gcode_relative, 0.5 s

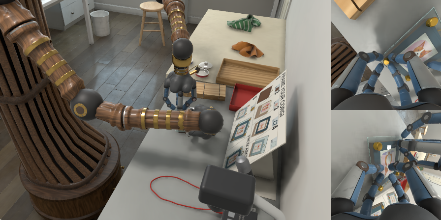R 750 -138 48, -15 73 -67, 59 61 53, 25, tips 0 -21 177, 24 0 179, 0 24 179, -20 0 177. L 652 -47 44, 0 0 -100, 98 20 0, 27, tips 0 24 179, 23 0 179, 0 -23 179, -23 0 178. Base. Camera 772 -1023 822, -14 76 -63, 98 20 2

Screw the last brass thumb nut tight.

T1 G91 G1 X-0.4 Y0.0 Z0.5 A0.0 B0.0 C0.0 S46.3
T1 M100 (thumb) 0.0 -3.7 1.0
T1 M100 (ring) -3.8 -0.2 1.6
T2 G91 G1 X0.1 Y0.4 Z0.0 A0.0 B-0.1 C52.0 S25.3
T2 M100 (thumb) 0.0 -1.0 0.1
T2 M100 (ring) -0.4 -0.1 1.1
